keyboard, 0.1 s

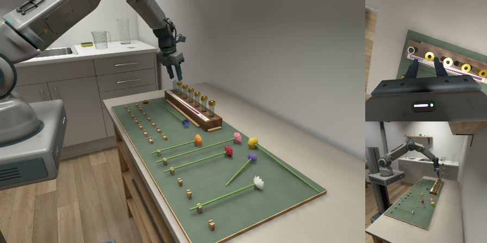R -39 311 1099, 18 96 21, 75 0 -66, 41. Base. Camera 1273, -1 44 90, 100 2 0

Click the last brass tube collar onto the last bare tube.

> a24 f5 q1
